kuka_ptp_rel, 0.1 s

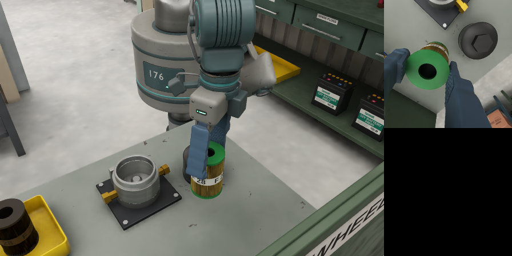R joints -30 41 90 0 49 -53, 557 301 152, -1 0 -100, -99 14 1, 63. Torso joints 258. Base. Camera 998 423 567, -73 -28 -62, -36 93 1

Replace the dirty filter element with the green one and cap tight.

PTP_REL {A1 2.04, A2 -1.18, A3 1.70, A4 -0.02, A5 -0.51, A6 -2.03}
GRIP(53.2)
